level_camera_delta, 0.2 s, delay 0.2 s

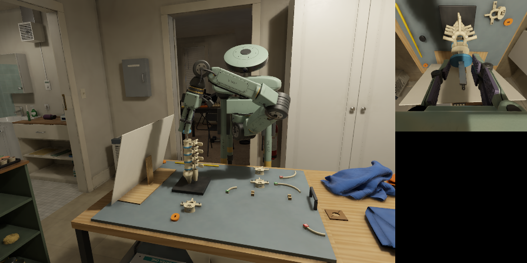R -55 212 932, -29 96 2, -28 -6 -96, 46. Base. Camera 1355, -1 24 97, 100 4 0

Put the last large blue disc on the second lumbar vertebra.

R501532501500500500492
